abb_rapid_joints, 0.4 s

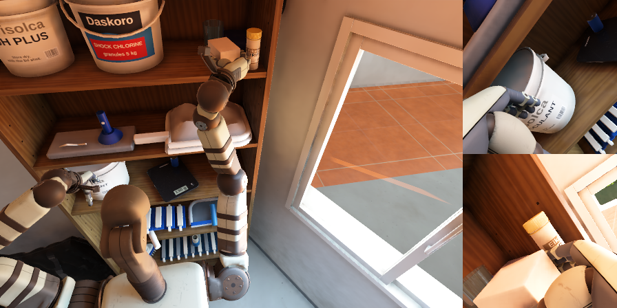R joints 134 10 145 51 -37 100 -111, 482 -264 615, 98 18 -6, 19 -98 1, 74, tips 12 -4 105, 18 83 106, 3 83 106, -10 83 102. L joints 170 42 63 112 82 -30 -25, 399 213 205, 0 0 -100, -100 0 0, 81, tips 13 10 103, 18 -89 104, 3 -89 105, -11 -90 102. Torso joints 841. Camera -189 -151 921, 69 -14 -71, -17 -98 2
T_ROB_R: MoveAbsJ [133.6,9.7,144.8,51.2,-37.5,99.6,-111.0], vmax, fine, tool0;
T_ROB_R: g_MoveTo 74.4;
T_ROB_R: Set_thumb [12.1,-4.3,104.6];
T_ROB_R: Set_index [17.5,82.8,105.7];
T_ROB_R: Set_middle [2.9,82.7,105.8];
T_ROB_R: Set_ring [-10.3,83.0,101.8];
T_ROB_L: MoveAbsJ [170.0,42.1,63.1,112.4,82.0,-29.8,-25.1], vmax, fine, tool0;
T_ROB_L: g_MoveTo 80.6;
T_ROB_L: Set_thumb [12.6,10.3,103.3];
T_ROB_L: Set_index [17.8,-89.0,104.3];
T_ROB_L: Set_middle [3.4,-89.5,105.3];
T_ROB_L: Set_ring [-10.6,-90.1,102.1];
Set_torso [841.2];

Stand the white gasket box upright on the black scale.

T_ROB_R: MoveAbsJ [133.7,8.9,144.5,49.9,-38.8,98.7,-111.7], vmax, fine, tool0;
T_ROB_R: g_MoveTo 74.1;
T_ROB_R: Set_thumb [12.2,-4.2,104.6];
T_ROB_R: Set_index [17.5,82.1,105.7];
T_ROB_R: Set_middle [2.9,82.9,105.8];
T_ROB_R: Set_ring [-10.2,83.2,101.8];
